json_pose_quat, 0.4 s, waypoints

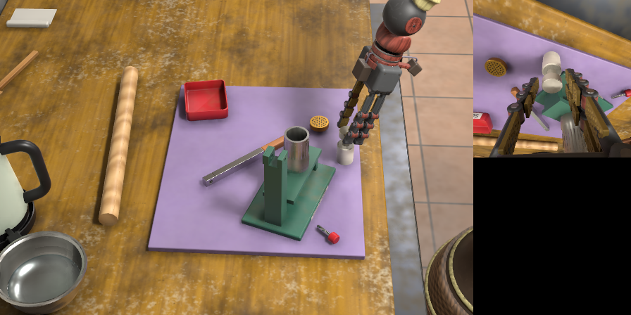R 548 255 108, 30 15 -94, -44 90 0, 44. Camera 576 1534 1224, 12 -72 -69, -99 -14 -3
{"arm": {"position": [0.548, 0.255, 0.108], "rotation": [0.168, -0.222, 0.960, 0.040], "gripper": 0.044}}

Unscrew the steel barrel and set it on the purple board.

{"arm": {"position": [0.561, 0.268, 0.173], "rotation": [0.136, -0.145, 0.980, 0.031], "gripper": 0.065}}
